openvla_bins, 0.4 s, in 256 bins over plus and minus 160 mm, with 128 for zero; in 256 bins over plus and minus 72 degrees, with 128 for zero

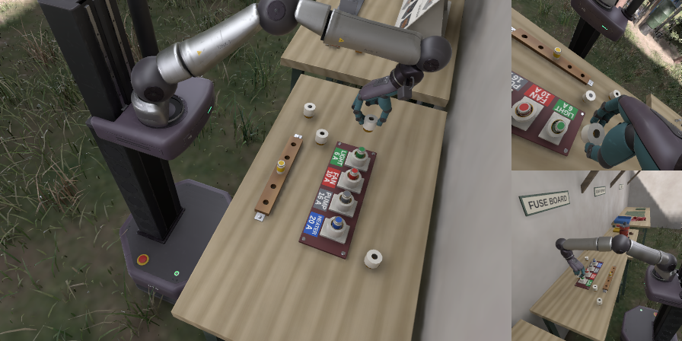R 310 -136 1010, 15 66 73, -87 -27 42, 29, tips 15 26 124, 24 70 125, 6 70 125, -10 43 56, -22 42 51. Base. Camera 848, 0 -61 -79

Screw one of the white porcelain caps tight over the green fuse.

123 139 121 129 116 113 39 128 128 128 128 128 128 128 128 128 128 128 128 128 128 128 128 128 128
